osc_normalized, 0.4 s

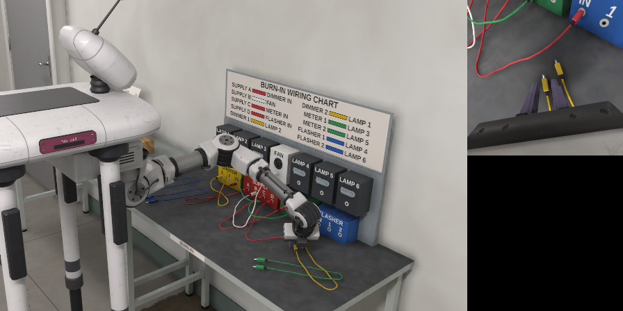R 729 -261 25, 37 46 -81, 78 -62 0, 25. Camera -460 -1277 922, 62 70 -35, 76 -65 4

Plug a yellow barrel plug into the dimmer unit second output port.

[-0.001, 0.004, -0.016, 0.000, 0.000, 0.000, 1.00]
